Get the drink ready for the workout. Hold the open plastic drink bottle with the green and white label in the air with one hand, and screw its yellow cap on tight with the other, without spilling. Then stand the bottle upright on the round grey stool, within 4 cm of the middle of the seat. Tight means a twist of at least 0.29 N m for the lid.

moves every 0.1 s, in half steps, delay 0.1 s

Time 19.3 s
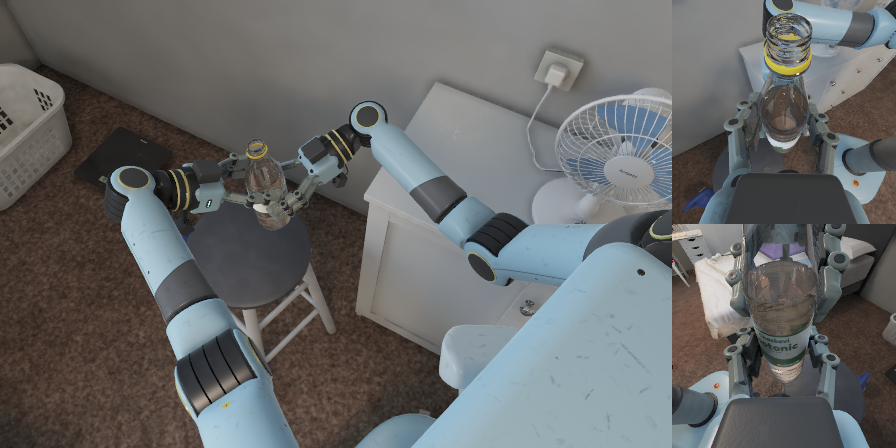C559 R472695385420532450447500585054e569683351 L474685384580542543547500412055e470655293

R500498498500500500525
hold
hold
hold
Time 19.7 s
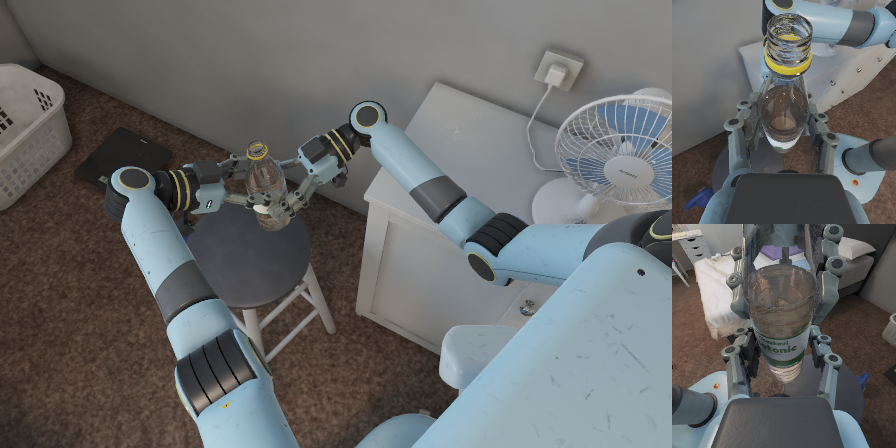C559 R472695385420532450447500585067e569683351 L474685384580542543547500412055e470655293

hold
hold
hold
hold
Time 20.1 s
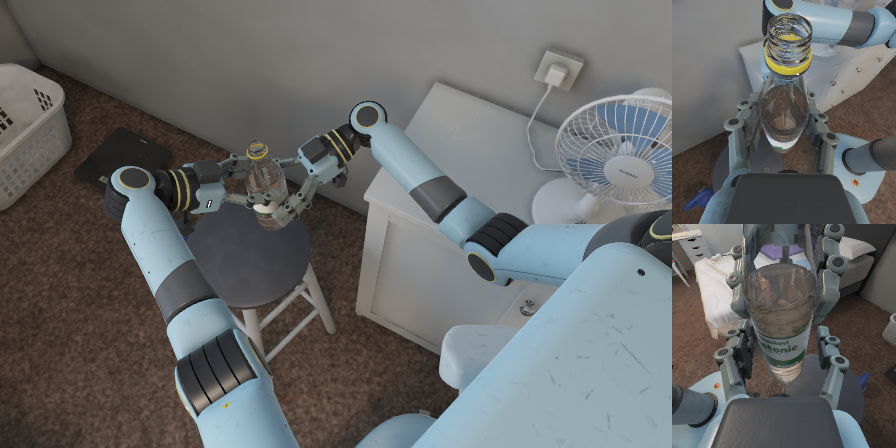C559 R472695385420532450447500585079e569683351 L474685384580542543547500412054e470655293

R504498500
R506498502
R513494507
R521490512
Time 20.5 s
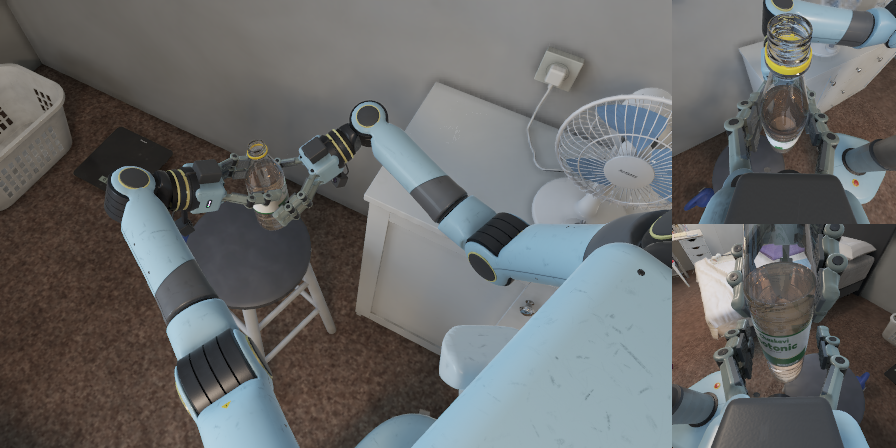C559 R472695385420532450447500585079e569683352 L474685384580542543547500412054e470655293

R534484521
R546480528
R552478532
R548480528
